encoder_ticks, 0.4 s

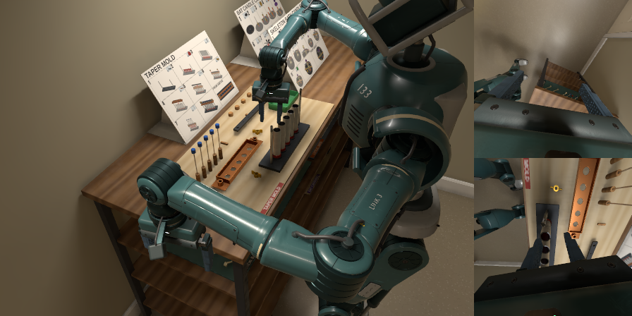R joints 101 46 -100 123 -85 84 -15, 371 -151 1044, 2 0 -100, 100 3 2, 43. L joints 105 72 -95 89 -86 99 -77, 451 449 1108, 0 0 -100, 100 -8 0, 110. Torso joints 465. Base. Camera 202 854 1742, 21 -73 -65, -97 -23 -5
3198,2566,910,3444,1076,3002,1872,43,3242,2865,963,3059,1075,3174,1170,110,465,0,0,2048

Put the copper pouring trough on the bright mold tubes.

3188,2455,897,3265,1061,2982,1932,68,3242,2865,963,3060,1075,3173,1171,110,465,0,0,2048
